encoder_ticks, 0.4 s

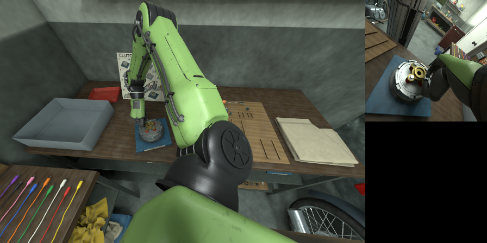R joints -60 138 84 62 33, 423 -346 96, 0 1 -100, -41 91 1, 5, tips 18 33 106, 18 61 108, 6 44 74, -10 40 66. Torso joints 713. Base. Head -66 52. Camera 80 -69 611, 25 -56 -79, -91 -41 0
1370,3615,3004,2757,2429,5,18,33,106,18,61,108,6,44,74,-10,40,66,713,0,0,2048,1297,2641

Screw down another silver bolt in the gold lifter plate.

1362,3624,2994,2769,2416,1,18,37,106,18,56,107,6,44,74,-10,41,65,713,0,0,2048,1297,2641
